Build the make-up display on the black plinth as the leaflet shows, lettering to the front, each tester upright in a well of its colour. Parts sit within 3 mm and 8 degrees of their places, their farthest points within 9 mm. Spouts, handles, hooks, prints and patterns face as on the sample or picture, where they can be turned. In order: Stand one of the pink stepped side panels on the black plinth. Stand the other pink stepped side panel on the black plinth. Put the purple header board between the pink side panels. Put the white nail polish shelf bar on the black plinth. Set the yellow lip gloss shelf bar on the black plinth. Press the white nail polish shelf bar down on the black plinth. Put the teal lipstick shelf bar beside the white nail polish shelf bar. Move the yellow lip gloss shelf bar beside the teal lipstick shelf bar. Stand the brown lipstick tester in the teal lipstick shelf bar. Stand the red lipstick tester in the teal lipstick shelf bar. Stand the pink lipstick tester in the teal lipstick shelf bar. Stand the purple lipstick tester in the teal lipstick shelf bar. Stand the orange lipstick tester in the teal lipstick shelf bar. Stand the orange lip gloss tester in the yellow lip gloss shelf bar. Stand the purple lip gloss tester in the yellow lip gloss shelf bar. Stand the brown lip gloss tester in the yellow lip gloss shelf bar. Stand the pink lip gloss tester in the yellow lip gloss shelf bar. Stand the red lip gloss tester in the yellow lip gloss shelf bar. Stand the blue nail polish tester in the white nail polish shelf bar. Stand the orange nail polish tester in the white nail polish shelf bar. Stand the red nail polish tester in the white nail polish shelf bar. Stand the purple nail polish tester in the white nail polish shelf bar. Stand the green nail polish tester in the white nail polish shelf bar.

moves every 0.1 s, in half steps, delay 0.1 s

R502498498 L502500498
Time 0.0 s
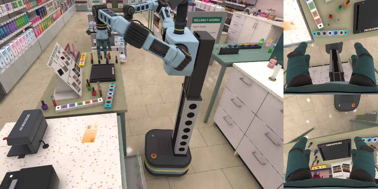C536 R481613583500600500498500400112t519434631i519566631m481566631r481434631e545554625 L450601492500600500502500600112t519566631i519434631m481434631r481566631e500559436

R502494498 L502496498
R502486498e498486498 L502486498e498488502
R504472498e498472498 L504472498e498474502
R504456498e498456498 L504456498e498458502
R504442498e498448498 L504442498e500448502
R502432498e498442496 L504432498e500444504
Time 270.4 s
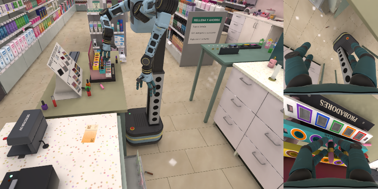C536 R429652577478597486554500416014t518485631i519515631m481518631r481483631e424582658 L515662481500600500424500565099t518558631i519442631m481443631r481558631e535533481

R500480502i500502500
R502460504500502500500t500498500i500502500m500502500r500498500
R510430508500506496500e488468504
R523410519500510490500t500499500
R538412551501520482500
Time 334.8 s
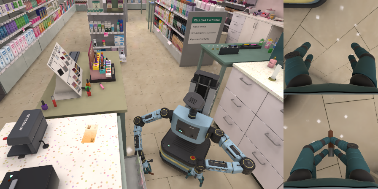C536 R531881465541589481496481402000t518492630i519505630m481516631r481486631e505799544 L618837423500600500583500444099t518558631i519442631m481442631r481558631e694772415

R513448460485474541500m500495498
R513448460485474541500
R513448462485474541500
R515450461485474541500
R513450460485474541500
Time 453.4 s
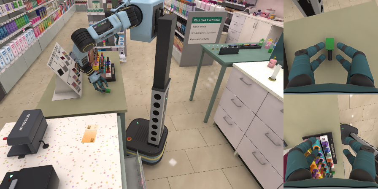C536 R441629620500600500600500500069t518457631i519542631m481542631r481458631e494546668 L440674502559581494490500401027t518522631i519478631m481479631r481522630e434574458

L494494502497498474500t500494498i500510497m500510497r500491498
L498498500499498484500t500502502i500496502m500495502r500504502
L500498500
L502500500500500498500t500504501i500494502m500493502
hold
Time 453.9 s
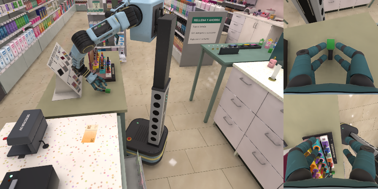C536 R441629620500600500600500500069t518457631i519542631m481542631r481458631e493546668 L438673503571571494491501400023t518520631i519481631m481481631r481519631e431578464

hold
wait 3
R504500502
hold
hold
hold
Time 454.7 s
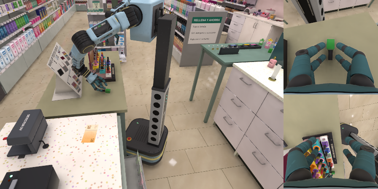C536 R441629620500600500600500500069t518457631i519542631m481542631r481458631e494546668 L438673503570571494491500400026t518521631i519479631m481479631r481521631e431578464

L506500502
L508504502
L508508502
L506512500
L504512500
L502510500t500496500i500505500m500506500r500495500
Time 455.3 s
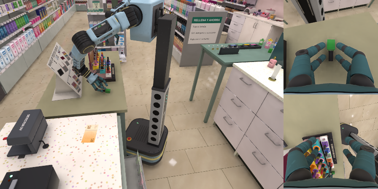C536 R441629620500600500600500500069t518457631i519542631m481542631r481458631e494547668 L439674503571571494491500400026t518521631i519479631m481479631r481521631e431579465

hold
L502504500t500496500i500505500r500495500
Lt500496500i500505500m500506500r500495500
Lt500496500i500505500m500506500r500495500
Lt500496500i500505500r500495500
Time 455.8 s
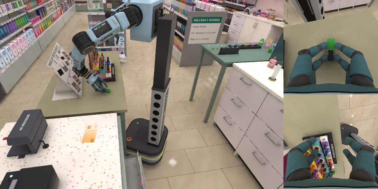C536 R441629620500600500600500500069t518457631i519542631m481542631r481458631e494547668 L439676503571571494491500400016t518517631i519484631m481485631r481515631e431580465

Lt500496501i500505500m500501500r500500499
Lt500496500i500505500m500500499r500500499
Lt500495500i500505500
Lt500495500i500505500
Lt500495500i500504500
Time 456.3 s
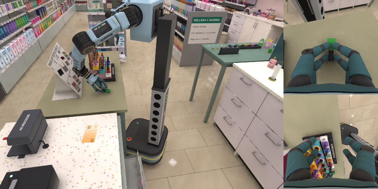C536 R441629620500600500600500500069t518457631i519542631m481542631r481458631e494547668 L439676503570571494491500400002t518510631i519491631m481486631r481515631e431580465

Lt500497500i500501500m500501500
Lt500497498i500506497m500508497r500493498
Li500507496
Lt500499498i500505497m500505498r500495498
Li500504498
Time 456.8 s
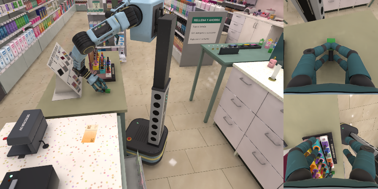C536 R441629620500600500600500500069t518457631i519542631m481542631r481458631e494547668 L439676503570571494491500400000t518507631i519495630m481488631r481514631e431580465

Lt500498499
L502496500
L502490500
L502480500
L502472500
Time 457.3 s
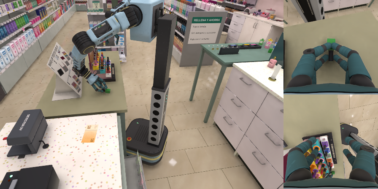C536 R441629620500600500600500500069t518457631i519542631m481542631r481458631e494547668 L439675503570571494491500400000t518508630i519495630m481487631r481514631e431580465

L502448500498500508500
L504416500497500520500
L504388510495498534500
L505372526493496542500e532424433
L504370550494496548500r500496499e522434455
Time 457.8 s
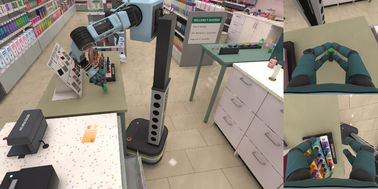C536 R441629620500600500600500500069t518457631i519542631m481542631r481458631e494547668 L439661504561579492491497400000t518508630i519495630m481487631r481514631e434571457

L503376574494494548500e505448482
L501386592494494550500e484458509
L500394606496494550500
L502404614496494550500
L504410618498494550500
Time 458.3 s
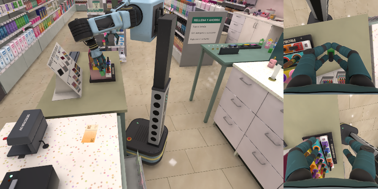C536 R441629620500600500600500500069t518457631i519542631m481542631r481458631e493546668 L438637520530595490497491400000t518508630i519495630m481488631r481514631e434560453

L510418622498494550500
L514426626498494550500
L521436631500494550500e440464662
L527444635500494550500
L533456637502494550500
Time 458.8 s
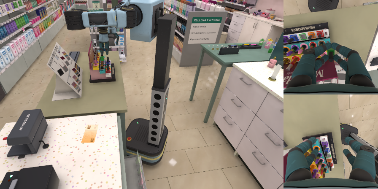C536 R441629620500600500600500500069t518457631i519542631m481542631r481458631e494546668 L439622545495599488504488401000t518508630i519495630m481488631r481514631e421555476

L539470639502494550500i500503499
L541494635504494550500
L538526625504494550500t500498500
L531564597504494550500e556524666
Re498496498 L522604559504496552500e561542636
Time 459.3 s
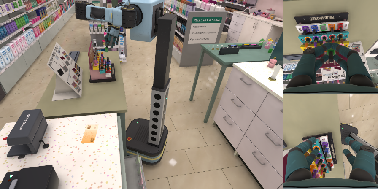C536 R441629620500600500600500500069t518457631i519542631m481542631r481458631e494546668 L445620573462591487513491401000t518508631i519494631m481488631r481514631e421551517

L513622526504498550500t500498499e560556606
L506622506506498544500e557562582
L504604496505498538500e550560560
L502586494503500530500e541560541
L502562496503500522500e531556523
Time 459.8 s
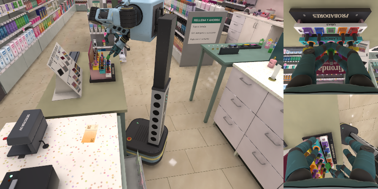C536 R441629620500600500600500500069t518457631i519542631m481542631r481458631e493546668 L447643578434574487517499401000t518507631i519494631m481488631r481514631e435564542

L502536496
hold
hold
hold
hold
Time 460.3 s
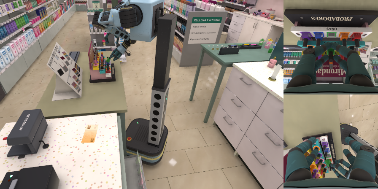C536 R441629620500600500600500500069t518457631i519542631m481542631r481458631e493546668 L447648578430570488517500401000t518507631i519494631m481488631r481514631e437568543

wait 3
L500500496
hold
hold
L502500496
hold
hold
L500498496500500496500
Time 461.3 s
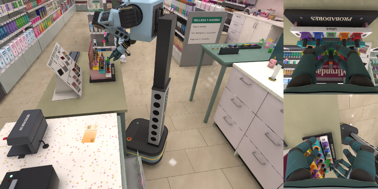C536 R441629620500600500600500500069t518457631i519542631m481542631r481458631e493546668 L447648578430570488517500401000t518507631i519494631m481488631r481514631e437568543

L498498496502500488500
L496498496503500480500
L494498494505500470500
L492498494507498464500
L490496494509498460500
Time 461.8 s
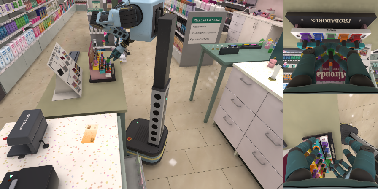C536 R441629620500600500600500500069t518457631i519542631m481542631r481458631e493546668 L446648578437577489517500401000t518507631i519494631m481488631r481514631e433567539

L488496496509498458500
L488496496508500456500
L488498494508500456500
L488500494508500456500
L488502494509500460500
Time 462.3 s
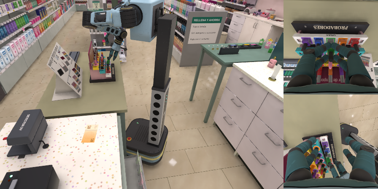C536 R441629620500600500600500500069t518457631i519542631m481542631r481458631e493546668 L444648577463592493518499402000t518507631i519494631m481488631r481514631e425565525

L488506496507500466500
L486512494505500478500
L486518494504500488500
hold
L496508496
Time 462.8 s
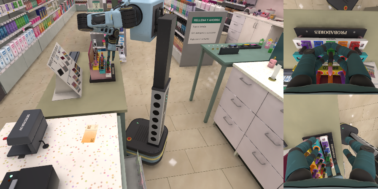C536 R441629620500600500600500500069t518457631i519542631m481542631r481458631e493546668 L442650577484599497518500402000t518507631i519494631m481488631r481514631e421566515

hold
hold
hold
hold
L502500498500500494500e498496496
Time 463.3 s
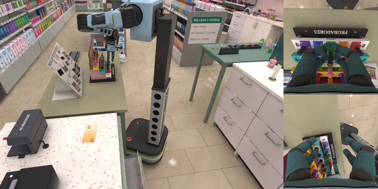C536 R441629620500600500600500500069t518457631i519542631m481542631r481458631e493546668 L441651577484599497518500402000t518507631i519494631m481488631r481514631e421567514

L500502500502502488500e498498492
L500502500501502484500
L500502498501504484500
hold
L502500496502502494500
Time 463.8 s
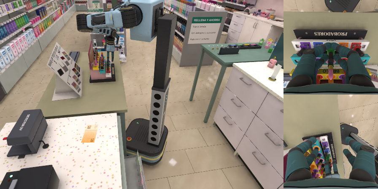C536 R441629620500600500600500500069t518457631i519542631m481542631r481458631e493545668 L441652577492600497517499401000t518507631i519494631m481488631r481514631e421567513

L502500498
hold
hold
hold
hold
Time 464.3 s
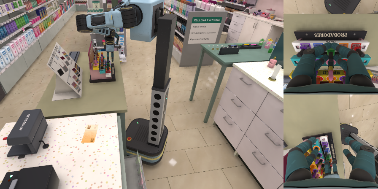C536 R441629620500600500600500500069t518457631i519542631m481542631r481458631e493545668 L441652577494600498516499401000t518507631i519494631m481488631r481514631e421567512

L502500498
L502504498
L502508498
L502512498
L502512498
L502512498
